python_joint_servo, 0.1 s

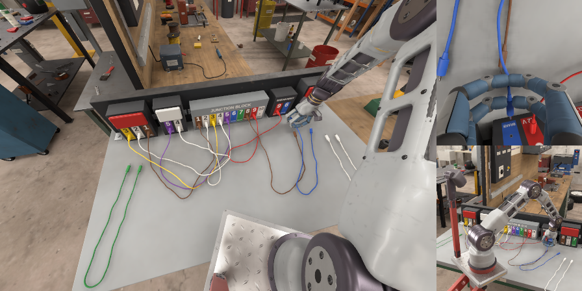R joints 6 51 90 13 44 -132, 848 -18 36, -6 17 -98, -44 88 18, 0, tips 18 -6 129, 18 4 130, -18 11 129, -18 -10 129. Torso joints 484. Base. Head 16 55. Camera 242 210 594, 55 16 -82, 28 -96 0
arm.servo_j([0.096, 0.891, 1.567, 0.235, 0.775, -2.308])
arm.gripper.move(0.000)
arm.move_thumb(0.018, -0.006, 0.129)
arm.move_index(0.018, 0.004, 0.130)
arm.move_middle(-0.018, 0.011, 0.129)
arm.move_ring(-0.018, -0.010, 0.129)
torso.move(0.484)
base.move(0.000, 0.000, 0.000)
head.move(0.282, 0.962)

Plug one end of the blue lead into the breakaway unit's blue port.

arm.servo_j([0.074, 0.936, 1.469, 0.221, 0.830, -2.265])
arm.move_thumb(0.018, 0.011, 0.116)
arm.move_index(0.018, -0.022, 0.107)
arm.move_middle(-0.018, -0.015, 0.110)
arm.move_ring(-0.018, 0.015, 0.110)
